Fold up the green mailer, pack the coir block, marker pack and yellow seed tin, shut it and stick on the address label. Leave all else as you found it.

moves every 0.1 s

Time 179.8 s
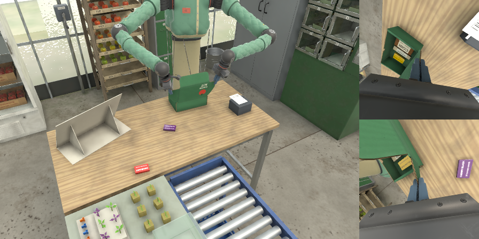C539 R486736619522595522501522403002e395664704 L559736649469595500568523431002e667686739

R501496524491538506500e472494516 L483497517498462489500
R504497525491540505500e475493515 L481498515498460490500
R507498523492539504500 L481499513497460491500
R509499522492539503500 L481500510497461492500
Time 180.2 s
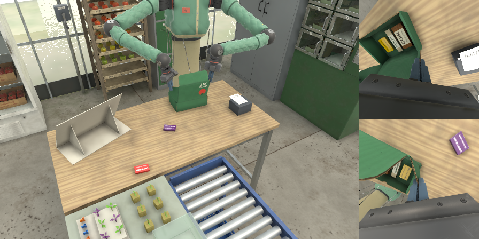C539 R487735629521598496445508417002e382660712 L552735655488598482598508480002e664685736

R511500521493539503500 L481501508497461493500
R512500518494536502500e503501498 L481502506497463494500
R512501516494534501500e506504496 L482502504496465495500
R510502514493528499500e505506497 L485503504494471496500
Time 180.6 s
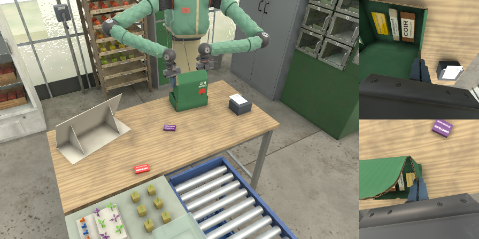C539 R491736635512597477411500455002e379659714 L544735657508596475595500531002e653688729

R507504513491522497500 L488505506492478496500
R502507515487513494500 L490508511487487495500
R496511517482505492500 L492511517482495493500
R493515519478501491500 L493516520477499491500e493507499
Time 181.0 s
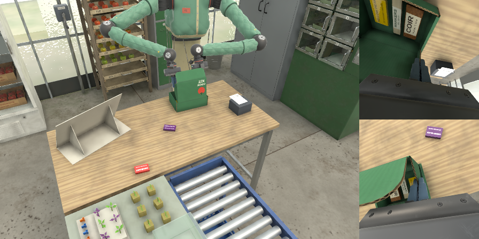C539 R491739641516587453405502470002e372664720 L540739661521587456589502545002e647692727

R493518519476500490500 L493518519476499490500e490493491
R494520517476500490500 L494519517475499490500e485480483
R495519514479500491500 L496518513478500491500e481476480
R497516510483500493500 L498515509482500492500e479477480
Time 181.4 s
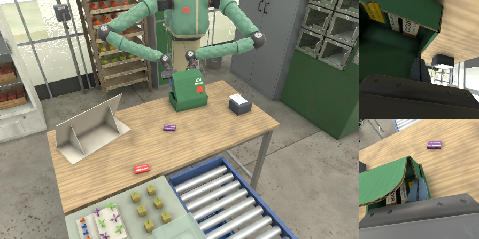C539 R488747648527563427405505469002e363677734 L537747668531564430590505544002e643686722

R499512508488499495500 L500511506487500494500e480481483
R500507505494499497500 L501505504492499497500e485488489
hold
hold
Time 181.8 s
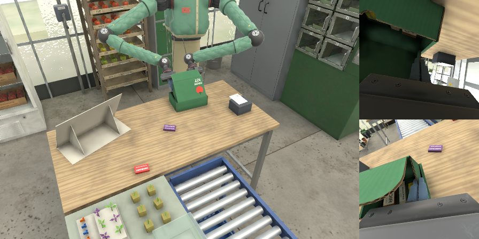C539 R488749649529555422405505468002e361683739 L537750669534556424590505544002e638680717

R501500502501500500500
hold
R500500501
R500500501501500500523
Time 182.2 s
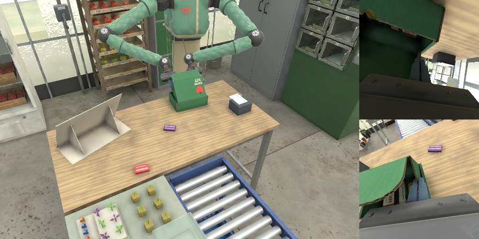C539 R488749649529555422405505469002e361683739 L537750669534556424590506544002e638680717

hold
hold
hold
R500497502
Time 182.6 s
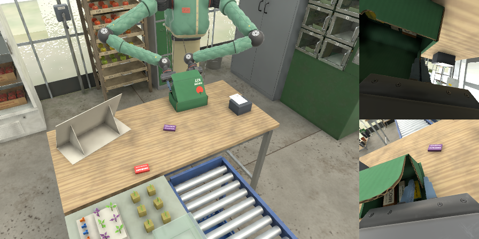C539 R488750649529556422405506469025e361683739 L537750669534556425590506544002e638680717

R497491510
R493484520500499501505
R486476526502492505500
R481472526505483510512
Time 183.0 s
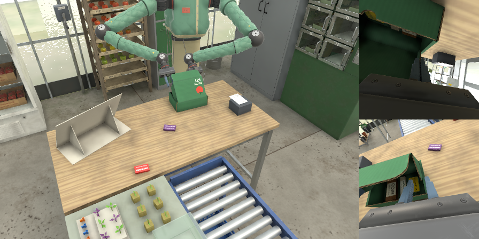C539 R484743657532559426408502462037e356678743 L537750669534556425590506544002e638680717

R480474517508478514500e479456512
R483479508509475515500e487461506
R486483502509475515508e494462498
R485483500509474515500e499463494
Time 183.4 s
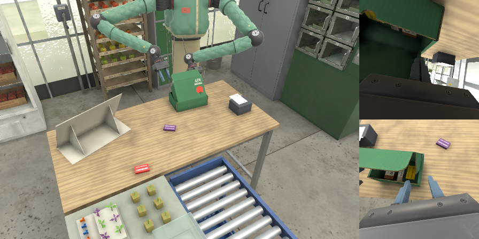C539 R476735660540575447427490432045e348660748 L537750669534556425590505544002e638680717

R486483500509474516506e503467490
R489483499510472517500e508469483
R494484497511471518506e518476472
R503485491511470519500e526482462
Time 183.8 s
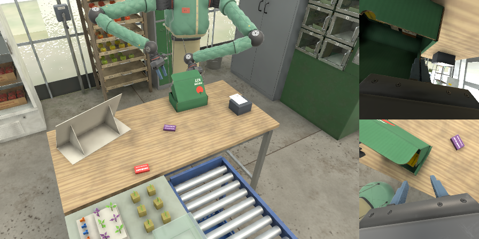C539 R472729659536590475463489408057e350647743 L537750669534556425589505544002e638680717

R511487487511469519506e536484452
R517489484511468519500e546486445
R520488482511468519506e554485443 Le496501499
R522488482511469519500
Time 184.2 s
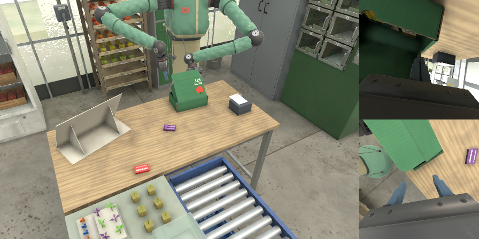C539 R478725651515599502510500401069e367640723 L537750669534556425589505544002e638680717

R525490485510470519500
R538494497507477515500
R551499511504487509500e554498463
R555503520e546502471
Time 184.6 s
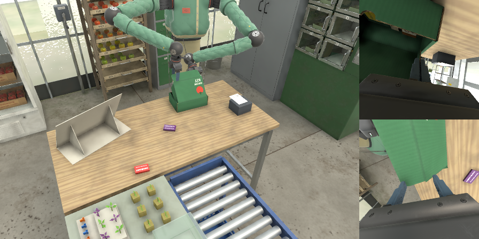C539 R495724651495599513536514408069e389636706 L537750669534556425589505544002e637680717

R551505522500499501500e539505477 L500498502500500500523
R535511519
R518513514500500500500 L499498502
R507510509 L496493509e493488493
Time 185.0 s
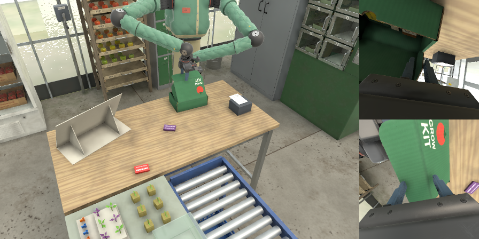C539 R508728658495599513537514408069e399638700 L536749669534556425589505544025e637680717

L493486518500501500505e488467485
L500481526503508499500e497447486
L511480531508516497508e516442496
L527487526513523496500e543449513
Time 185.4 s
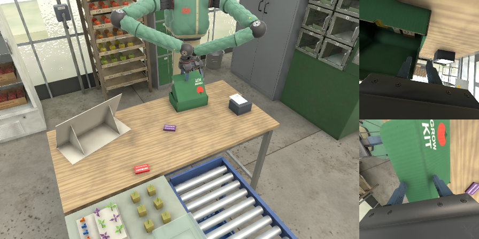C539 R508729658495599513537514408069e400638700 L538743680524561424595500530038e637661713

L538495518517529496508e562453528
L542501509518531495500e565455535
Re504504498 L540503502518532495508e558456537
R500502503498500499500 L533506489517531495500e550470536
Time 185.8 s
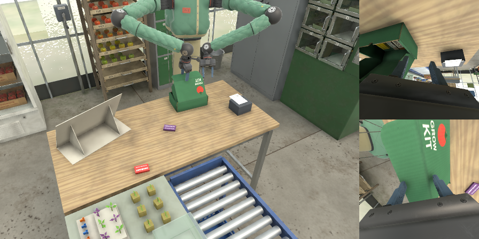C539 R508729658495599513537514408069e400638700 L552743683501576435599491490054e662642725

R500505505495500498500 L528508476517531496507e532474527
R499507507494500498500 L522511466516529496500e509468510
R500505506495500498500 L517509459514526497500e484457492
R499506506496500498500 L513511461513523497508
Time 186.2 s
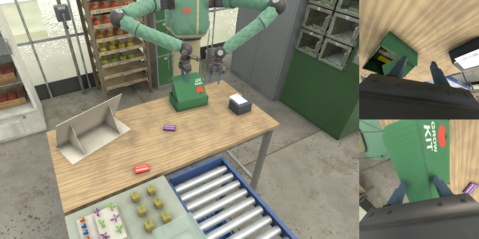C539 R509732660497600506537506407069e397639701 L563749668481590460583493445068e668628732

R500505505496500498500 L511508464511520497500
R500503505496500498500 L509505471509517497500
R501502505496500499500 L510505473508516497500e482504486
R502501504 L510507472508517497507e499536492
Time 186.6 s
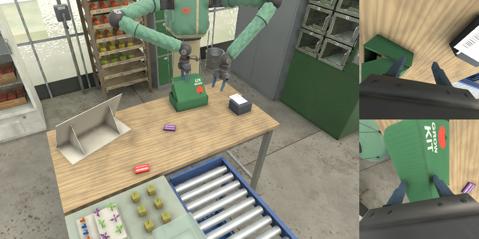C539 R508734662500600500537501407069e395640702 L567752654478595478567499426075e658617726

R502500503499500499500 L510510471510518497500e507560495
L510512468511520497500e500568492
L500512465510520498504e480557482
L482515462509518498500
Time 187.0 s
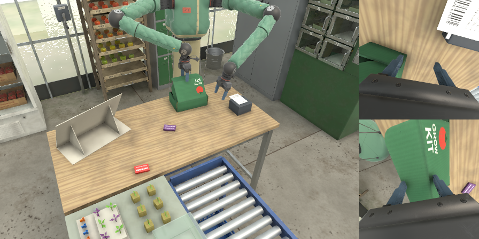C539 R509734662500600500537500407069e394640703 L570757641477597497547508412080e658639723

L463514465506513498500
L449514473
L443512479
L442511482
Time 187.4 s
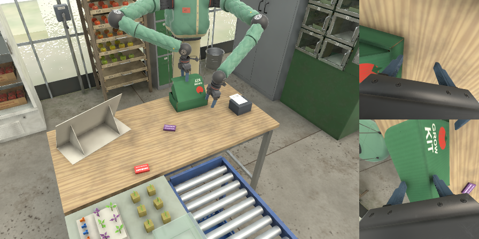C539 R509734662500600500537500407069e395640702 L548764627479598505537513408080e637650711

L447509485e441523479
L456505491
L468502497
R502499501 L476499500
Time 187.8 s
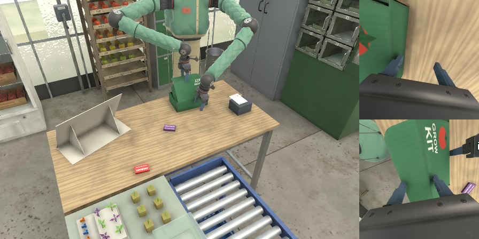C539 R508734662500600500537500407069e395640702 L531767623479598505537512408080e620654705

L485499502
L493498502
L500499502500500500500
hold
hold
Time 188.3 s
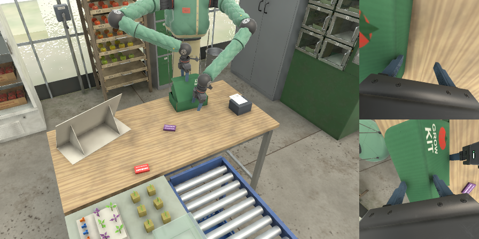C539 R509734662500600500537500407069e395640702 L527766623479598505537512408079e617654704

R501506501498500499500 L500498500
R501513501495500499500
R501517501494501498500
R501517500493501497500e500511500 L501499501
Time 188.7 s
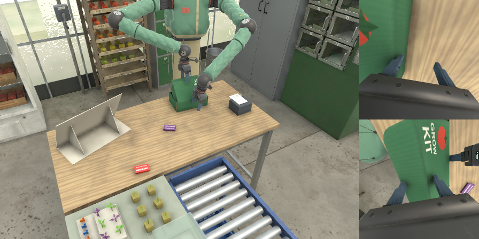C539 R509738662502600496537495407069e394642703 L527766623479598505537512408080e616654704

R502516498492500497500
R503515495491500497500
R504515492494500498500
R505515491498500499500
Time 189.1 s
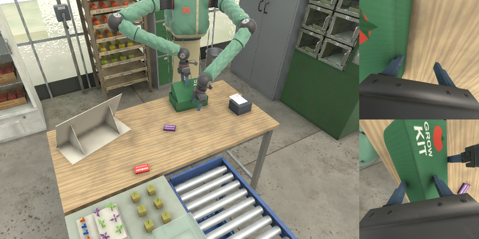C539 R509745660506599486536485408069e393645703 L527767623479598505537512408079e616655704

R505514489503500501500
R505512490504500502500
R504512495499500500500
R501512502493500497500
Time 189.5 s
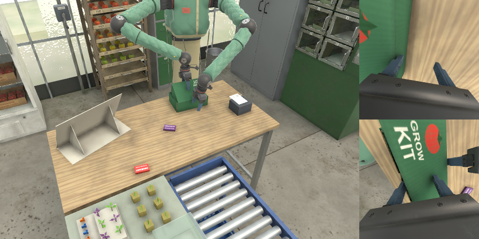C539 R511750656504599488537488408069e397648701 L527767623479598505537513408079e616655704

R498512505491500496500
R498511506492500497500e498510502
R498510507494500498500
R498509509497500499511
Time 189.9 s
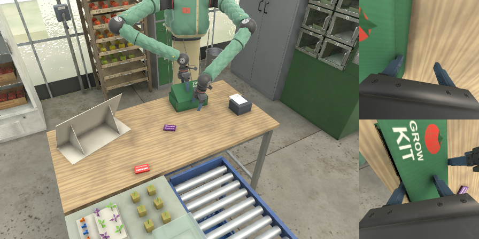C539 R510754658510597476536474410070e393651703 L527767623479598505537512408080e616655704

R497507511503500501500
R497505513509500503523
R497506512513500505500
R498507510513500506505
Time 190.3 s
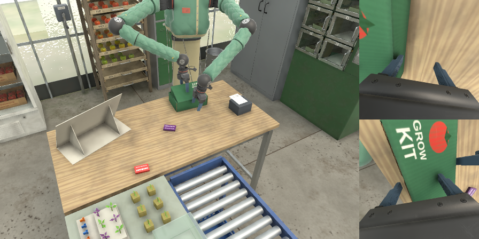C539 R509757662507599485537484408094e394652703 L527767623479598505537512408080e616655704

R498509509510500504500
R499511507506500502500 L501498501
R499511505
R500509504
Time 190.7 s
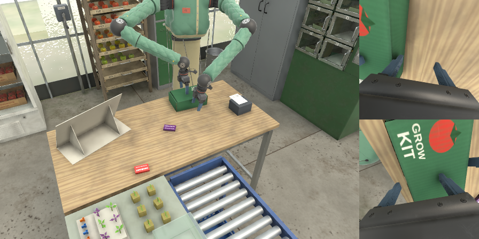C539 R508761664503600494537493407099e396654702 L527767623479598505537512408080e616654704

R500505503501500501500
hold
hold
hold
hold
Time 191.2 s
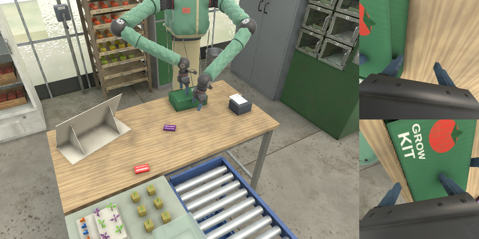C539 R508762664503600493537493407099e396654702 L527767623479598505537512408080e616655704

R500488502e504494497 L501486499
R502474502501500500495 L502473498500500500494
R513459501497500499500 L503460497500500499500
R526457501493499497485 L504456499499500498481
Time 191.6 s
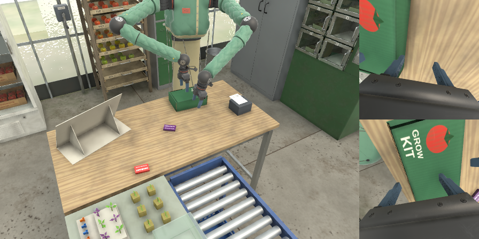C539 R509753664504600492537491407094e396649702 L528758622480598505537512408074e618649704

R544469498487498494500e522494488 L503456500499501497500e493479498
R557487496482498492488e532507484 L503461502500501496486e490480497
R566497496479498490500e540517482 L502464505500500495500
R566500495479498490489 L503467508499500495486
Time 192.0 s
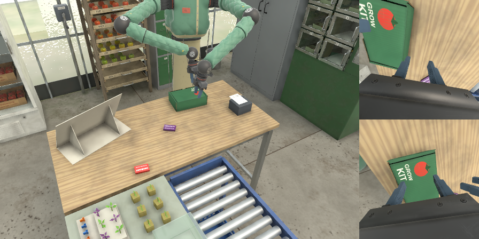C539 R528745662513596473538471412071e406649697 L529743622484599504537510408045e619636705

R567499495478498490500 L503467514499500495500
R566499496478498490489 L504469520499500496488
R565499497478497490500e545536490 L505474526500500496500
R567499496478497489489e549538492 L507477530500501496490
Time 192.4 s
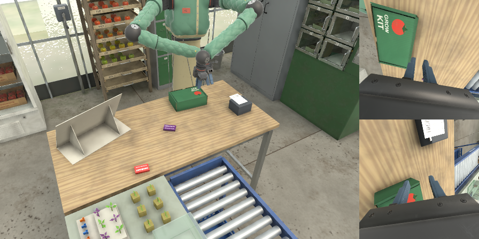C539 R555745660527580447534441427049e424661691 L530730628491600503537506407019e623624707

R566499496478497489500e550539495 L507481532500501496500
R565502496478498490491e551541498 L506482531500500496491
R560510496480498491500e551543502 L505484528500500496500
R552519497482498492500e547544506 L504486524500500497500
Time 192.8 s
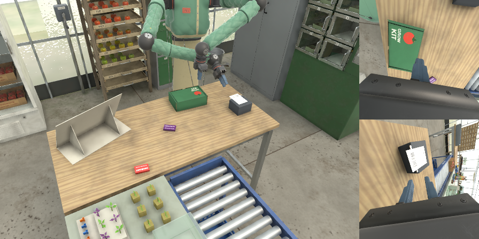C539 R586747658540553425524415453029e445676690 L533722642498600502537503407000e627614710

R532526499488499495500e532538508 L502492515
R514526500494499497500e517527507
R502516500
hold
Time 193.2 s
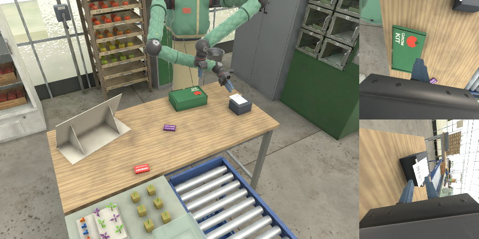C539 R595756657544542421520409463029e454687692 L534720645499600502537503407000e628612711

hold
R499499501
hold
L500498501
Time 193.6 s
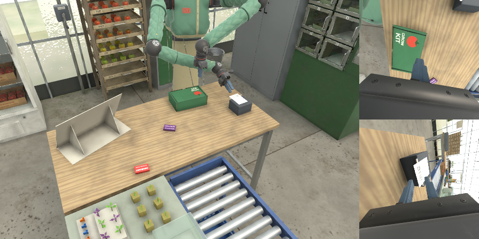C539 R595757657544542421520409463029e454687693 L534720646499600503537503407000e629612711

L499498501
R499499500
L498498501
hold
hold
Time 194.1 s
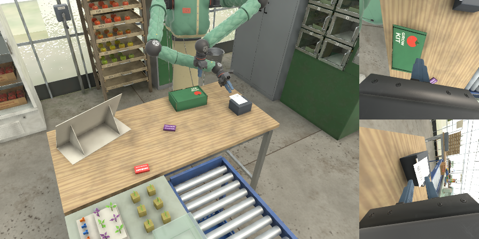C539 R594757657544542421520409463029e453687693 L533720645499600503537503407000e628612711

hold
R502502495
R506505488
R508507485
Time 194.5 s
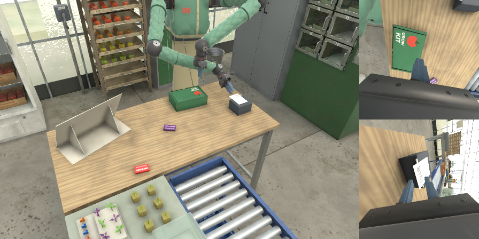C539 R596759653544542421520409463029e455688693 L533720645499600503537503407000e628612711

R508507485500500500496
R506506488
R504504490
R502501496
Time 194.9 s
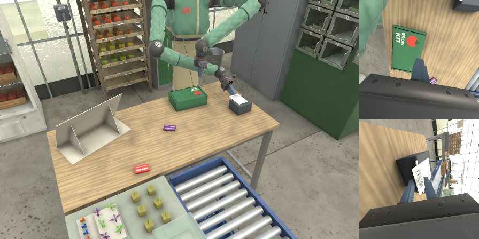C539 R599761648544543421520409463025e458689693 L533720645499600503537503407000e628612711

hold
hold
R499499501500500500475
hold
hold
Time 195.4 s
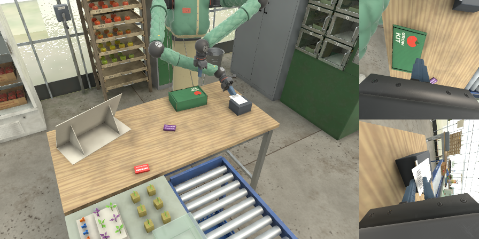C539 R599762648544543421520410463008e458690693 L533720645499600503537503407000e628612711

hold
hold
hold
hold
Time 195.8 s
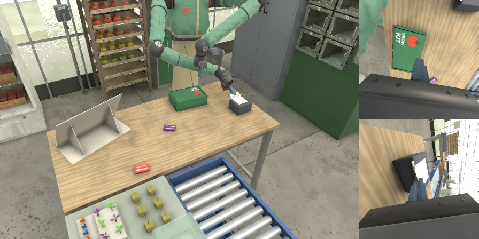C539 R599759647544540420519408465000e458690693 L533720646499600503537503407000e628612711

hold
R499502503e504495498
R499493503
R499481503
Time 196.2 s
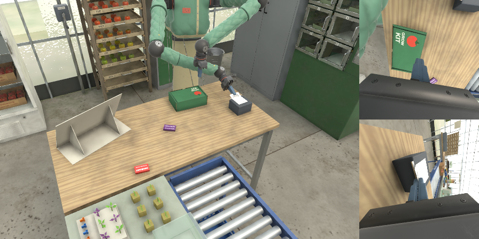C539 R599759647544541420520409464000e458688693 L533720645499600503537503407000e628612711

R499467503
R498462502e498478493
R499465502e499479494
R500473501e501486496
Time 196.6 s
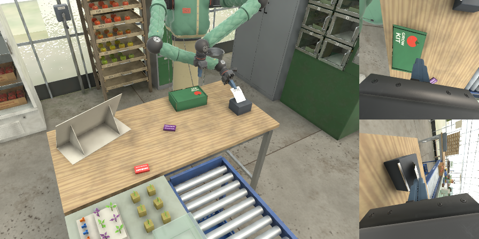C539 R599746648544542421520409463000e456679690 L533720646499600503537503407000e628611711

R500487500
hold
hold
hold
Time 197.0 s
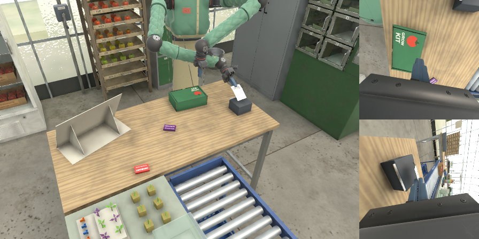C539 R599743648544543421520410463000e456677689 L533720645499600503537503407000e628612711

R494486503
R484475504499501500500
R463478504499502500500e467488500
R444489506500502500500e450492504
